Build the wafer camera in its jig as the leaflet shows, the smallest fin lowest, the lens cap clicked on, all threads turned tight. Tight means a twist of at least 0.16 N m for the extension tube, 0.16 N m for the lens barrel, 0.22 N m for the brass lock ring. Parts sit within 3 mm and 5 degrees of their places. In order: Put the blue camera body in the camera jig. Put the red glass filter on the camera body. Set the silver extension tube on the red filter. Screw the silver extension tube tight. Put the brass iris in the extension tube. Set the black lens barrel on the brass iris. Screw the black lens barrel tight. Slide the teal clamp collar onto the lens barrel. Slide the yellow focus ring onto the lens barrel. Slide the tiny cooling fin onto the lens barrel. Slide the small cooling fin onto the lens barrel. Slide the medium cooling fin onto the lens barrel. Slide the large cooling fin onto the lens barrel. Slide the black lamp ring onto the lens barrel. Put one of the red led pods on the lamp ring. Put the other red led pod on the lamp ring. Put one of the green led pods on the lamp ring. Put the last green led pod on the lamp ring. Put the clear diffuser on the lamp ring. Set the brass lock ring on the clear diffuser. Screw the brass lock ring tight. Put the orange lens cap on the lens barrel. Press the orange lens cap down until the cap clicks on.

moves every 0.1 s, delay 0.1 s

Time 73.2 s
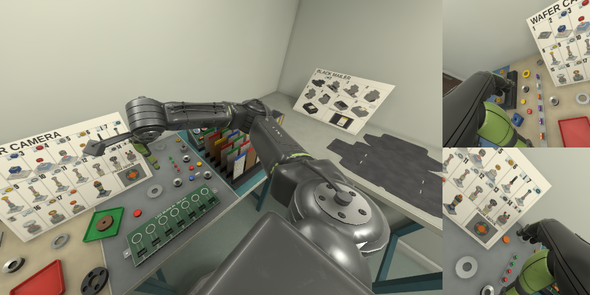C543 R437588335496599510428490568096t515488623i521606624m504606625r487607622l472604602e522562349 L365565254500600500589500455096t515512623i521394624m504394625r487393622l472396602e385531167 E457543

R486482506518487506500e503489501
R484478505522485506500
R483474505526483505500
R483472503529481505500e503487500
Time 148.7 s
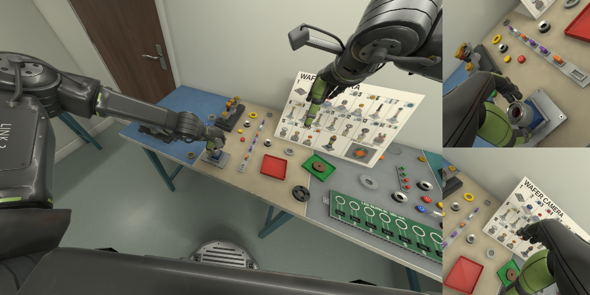C551 R558562333500600500543500590096t515488623i521606624m504606625r487607622l472604602e613527273 L491621347500600499457499410052t515486624i524419625m506419625r490459560l478461555e415539313 E506550

L502499501501446501500i500502500r500500504l501500502
L500500501500446501500
L499500500500445501500r500500502l500500502e546507510
L499500500500446501500l500500502
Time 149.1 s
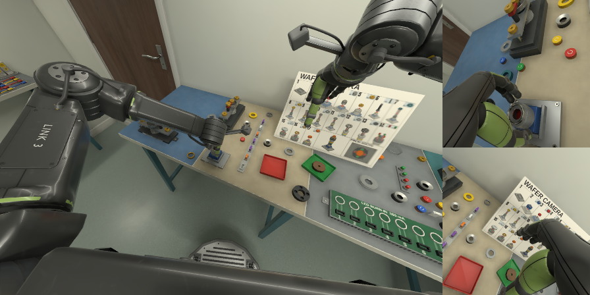C551 R558562333500600500543500590096t515488623i521606624m504606625r487607622l472604602e612527273 L491621348501600500526500404052t515486624i524420625m507420625r490460565l479461557e427542318 E506550

L499499499499446501500e543512505
L498499499499446500500
L498499500500446500500l500500501
L497500499500446501500e530511499
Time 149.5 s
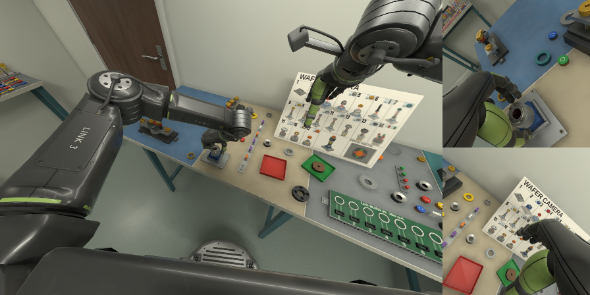C551 R558563333500600500543500590096t515488623i521606624m504606625r487607622l472604602e612528273 L491622349501600500588500453051t515486624i524420625m507420625r490460566l479461559e444548320 E506550

L497499499500446501500e528506498
L497498500500447500500e520508498
L497499499500447500500
L497499499501446500500
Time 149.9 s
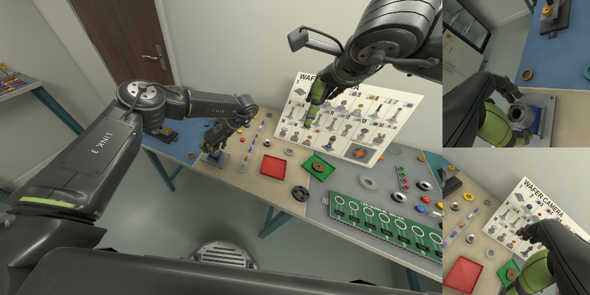C551 R557563333500600500543500590096t515488623i521606624m504606625r487607622l472604602e612527273 L490622348500600500595500532051t515486624i524420625m507420625r490460566l478461560e454552319 E506550

L498500498501446500500
L497499498500446500500
L497499498500449500500
L497499498500467500500
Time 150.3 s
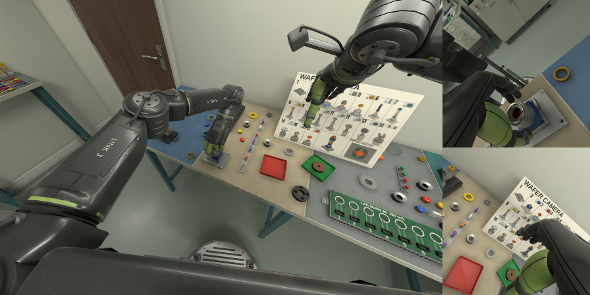C551 R557563333500600500543500590096t515488623i521606624m504606625r487607622l472604602e612527273 L490622348499600500533500594051t515486624i524420625m507420625r490460566l478461560e450559320 E506550

L498499498500488500500
hold
L500499499
hold
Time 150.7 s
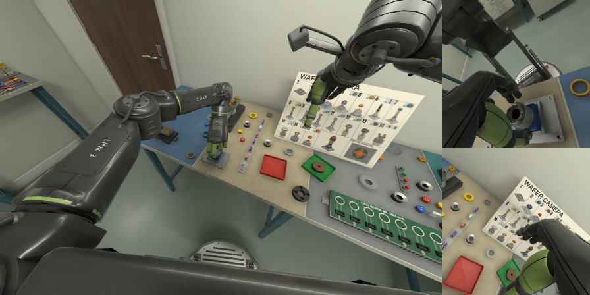C551 R558563333500600500543500590096t515488623i521606624m504606625r487607622l472604602e613527273 L490622348499600499514501599051t515486624i524420625m507420625r490460566l478461560e448559320 E506550

hold
Lt500495500i500505500m500505500
L499500499
Lt500495500i500505500m500505500
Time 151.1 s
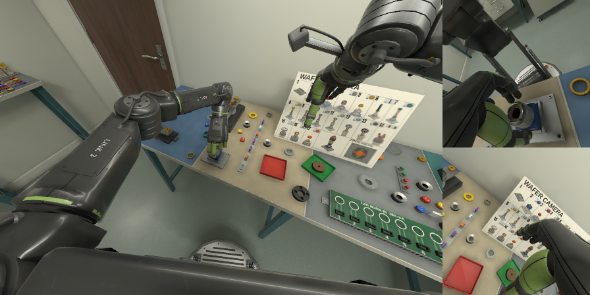C551 R558563333500600500543500590096t515488623i521606624m504606625r487607622l472604602e613527273 L490622348499600500514501599047t515484624i524422625m507422625r490460566l478461560e448559320 E506550

Lt500496500i500505500m500505500
Lt500496500i500505500m500505500
Lt500496500i500505500m500501500
Lt500496500i500505500
